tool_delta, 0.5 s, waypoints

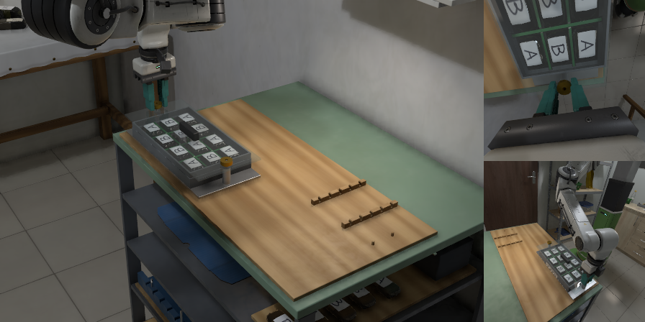R -208 791 1589, 0 100 0, -82 0 -58, 27. Base. Camera 871, 0 52 86, 100 -1 0

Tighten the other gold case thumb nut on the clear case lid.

R500500501500500454506
